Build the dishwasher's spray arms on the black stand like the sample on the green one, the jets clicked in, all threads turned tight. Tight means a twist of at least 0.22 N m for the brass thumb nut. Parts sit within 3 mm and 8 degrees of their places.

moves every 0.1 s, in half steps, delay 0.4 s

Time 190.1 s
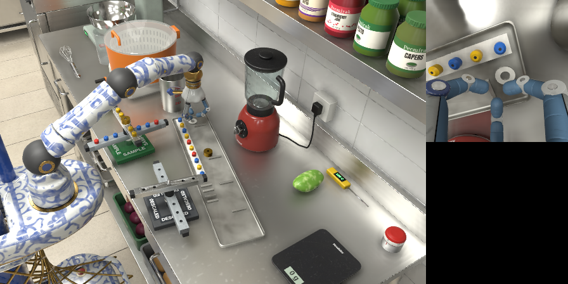C541 R487765595500600500554501584021t500479633i515509632m484509633e432688539

R504504499
R504508499m498501501
R503510500
R500512500
R500512500
R499512499
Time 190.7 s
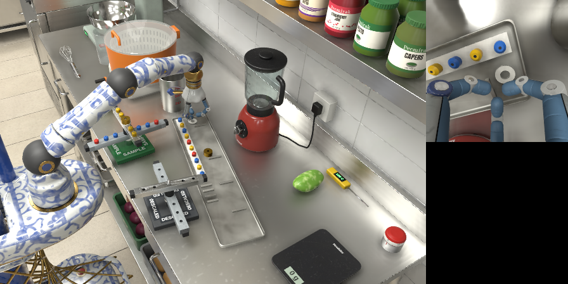C541 R488765595500600500554500584018t500482633i514508632m486508632e432689539

R500512500
R500512500
R500510500
R500510500
R500510500
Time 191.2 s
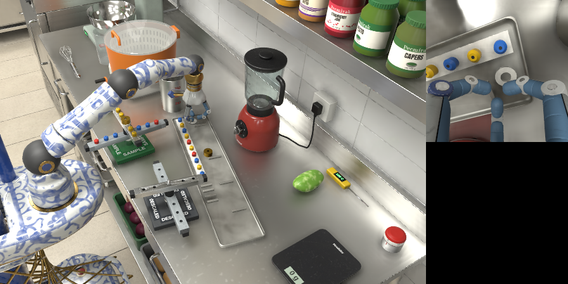C541 R488768595500600500554500584019t500482633i515509632m485509633e433690539

R500512500
R500512500
R500512500
R500512500
R499510499
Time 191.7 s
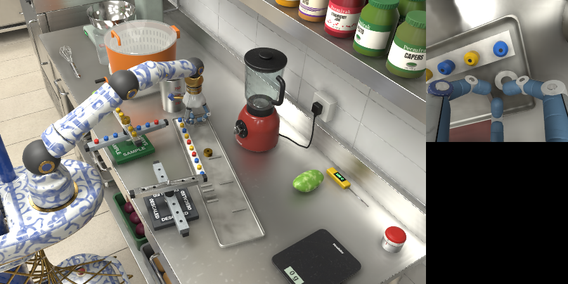C541 R488771595500600500554500584019t500482633i515509632m485509633e433691539

R499506499
R501504499
R501506499i501500500
R500500500
hold
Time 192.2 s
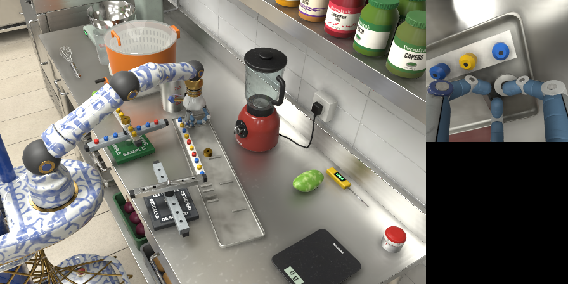C541 R488774595500600500554500584019t500482633i515509632m485509633e434692539

hold
hold
hold
hold
Rt500503500i498499501m501499501
Rt500505499i496498500m504497500
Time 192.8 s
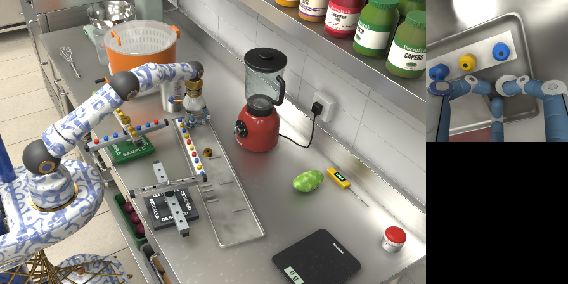C541 R488774595500600500554500584019t500482633i515509632m485509632e434692539

Rm504497500
Rt500505500i495497500m504497500
Rt500504500i496497500m504497500
Rt500504500i496497500m504497500
Rt500500499i499499499m501499499
Rt500502497i496497496m504498496
R501500499t500503497i494497495m505498495
R501494499
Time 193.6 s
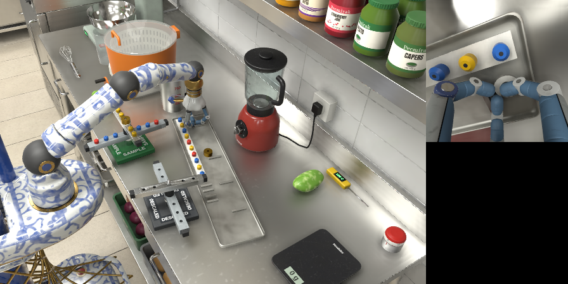C541 R488774595500600500554500584008t500488633i511507633m489506633e434692539

R501486499m505498497
R500480500i495497496
R499480499
R503484489
R509490474
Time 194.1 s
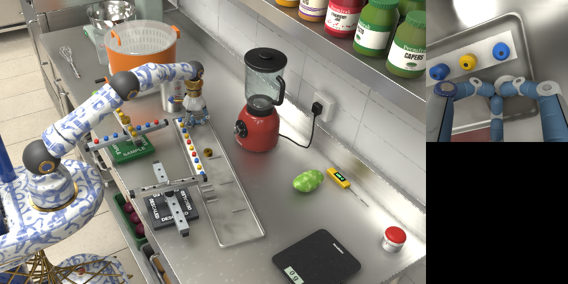C541 R488774595500600500554500584008t500488632i511506633m489506633e434692539

R514494458
R517496447
R520500442
R520504442
R518508449
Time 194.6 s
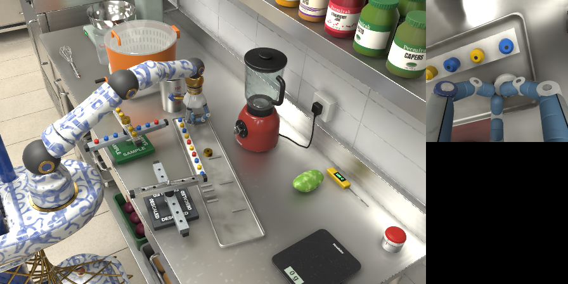C541 R489770593500600500554500584008t500488632i511507633m489506633e433689537

R514510455
R510510467
R507506478
hold
hold
